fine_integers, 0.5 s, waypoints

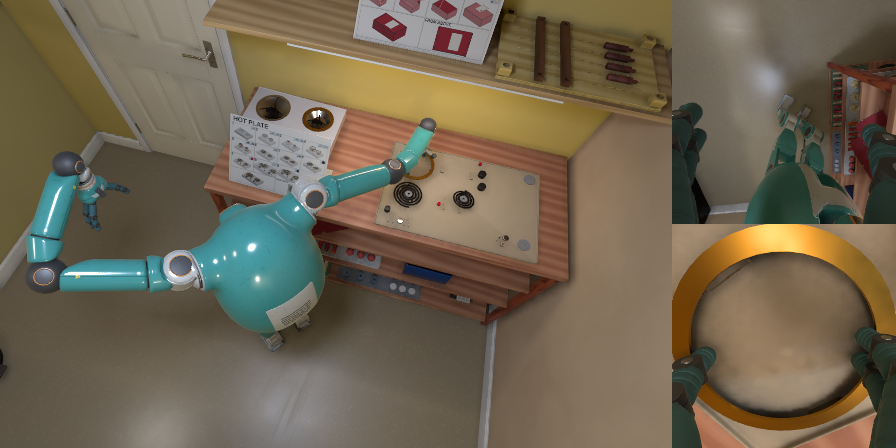R 58 -824 892, -1 1 -100, -15 99 1, 115, tips 0 -67 147, 12 66 148, -12 66 148. L 358 320 1197, 0 0 -100, 47 -88 0, 126, tips 0 75 145, 12 -74 147, -12 -74 147. Base. Camera -559 133 2313, 36 -30 -89, -59 -81 3
5787,-82356,89185,2429,-31231,-120,11543,0,-6679,14667,1152,6597,14756,-1152,6552,14795,35794,32042,119737,30445,7681,-42,12610,0,7514,14544,1151,-7403,14656,-1152,-7404,14655,0,0,0

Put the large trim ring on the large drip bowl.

5773,-82332,90955,2435,-31229,-140,12610,0,-7881,14191,1152,7726,14355,-1151,7753,14295,35788,32026,119754,30446,7681,-37,12610,0,7514,14544,1152,-7403,14656,-1152,-7404,14655,18,9,1
